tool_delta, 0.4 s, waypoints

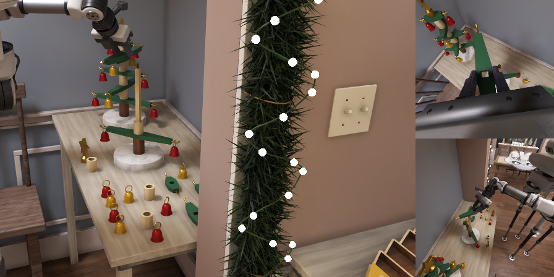R -252 411 1562, 24 74 63, 93 0 -36, 35. Base. Camera 800, 2 41 91, 100 -4 0

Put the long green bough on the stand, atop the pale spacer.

R504536525499501499490 B500500500
